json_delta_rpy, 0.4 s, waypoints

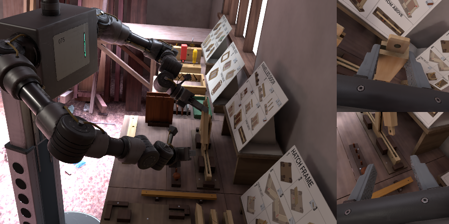R 607 -6 249, 19 87 -46, 93 -1 37, 56. L 600 247 313, 87 14 -47, 39 -77 51, 41. Base. Camera 878 -1045 1015, -28 83 -49, 93 36 7

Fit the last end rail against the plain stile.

{"right": {"position": {"x": 0.5, "y": -0.9, "z": -0.6}, "rotation": {"roll": 0.0, "pitch": 0.1, "yaw": 0.0}}, "left": {"position": {"x": 62.6, "y": -65.3, "z": -56.9}, "rotation": {"roll": 24.8, "pitch": 10.2, "yaw": -3.4}, "grip": 0.29}}
